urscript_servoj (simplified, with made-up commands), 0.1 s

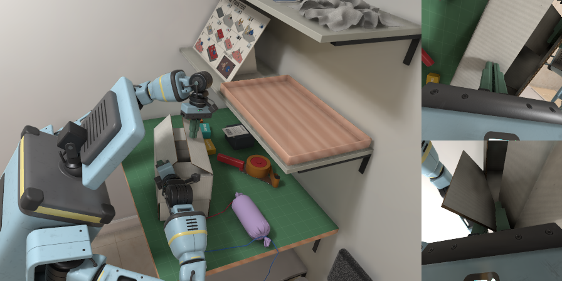R joints 111 39 -64 123 -78 33 64, 424 47 1051, 2 98 -21, 26 -21 -94, 15. L joints 148 19 -86 54 -62 113 -40, 579 142 1094, -17 -18 -97, -98 -8 19, 2. Torso joints 303. Base. Camera 150 -892 1861, 36 73 -58, 92 -39 7
right: servoj([1.9347, 0.6729, -1.1196, 2.1541, -1.3628, 0.5736, 1.1204])
right: rq_move(221)
left: servoj([2.5819, 0.3291, -1.5076, 0.9445, -1.0794, 1.9710, -0.6998])
left: rq_move(250)
set_torso([0.303])
set_base([0.000, 0.000, 0.0000])

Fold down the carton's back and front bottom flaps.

right: servoj([1.9280, 0.6768, -1.1193, 2.1491, -1.3606, 0.5712, 1.1202])
right: rq_move(225)
left: servoj([2.5850, 0.3406, -1.5674, 0.9962, -1.0423, 1.9830, -0.6786])
left: rq_move(240)
set_base([0.000, 0.000, 0.0001])
